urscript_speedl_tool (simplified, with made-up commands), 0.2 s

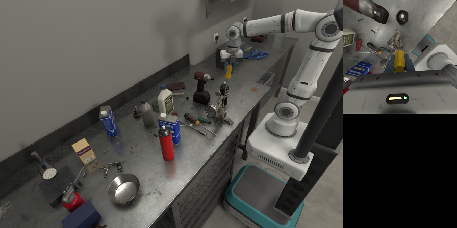R 276 538 982, -4 100 3, 100 4 -1, 25. Base. Camera 853, -6 64 77, 100 10 0

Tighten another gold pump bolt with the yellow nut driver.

speedl(in_tool([0.011, -0.009, 0.006, 0.00, 0.00, 0.00]), a=5)
rq_move(220)
set_base([0.000, 0.000, 0.00])
